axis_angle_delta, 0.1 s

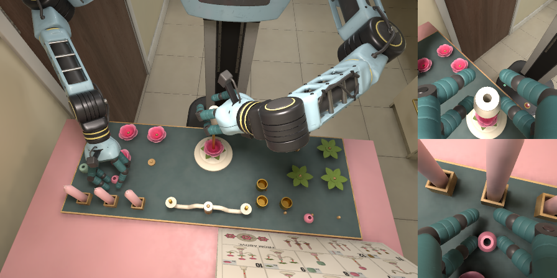R 577 -294 37, 54 14 -83, 26 -97 0, 14, tips 19 -16 130, 19 14 129, -19 18 130, -19 -18 130. L 450 -32 229, -54 -54 -64, -71 70 0, 25, tips 19 21 131, 19 -21 131, -19 -21 131, -19 21 131. Base. Camera 783 -6 696, -48 -5 -87, -9 100 -1

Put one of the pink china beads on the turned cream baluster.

right position: 0.0 0.0 0.9; gripper: 1.3; thumb: 0.0 0.0 0.0; index: 0.0 0.0 0.0; middle: 0.0 -0.4 -0.1; ring: 0.0 0.4 -0.1
left position: 0.0 0.0 0.0; gripper: 2.5; thumb: 0.0 0.0 0.0; index: 0.0 0.0 0.0; middle: 0.0 1.5 -0.5; ring: 0.0 -1.6 -0.5
base: 0.0 0.0 0.0
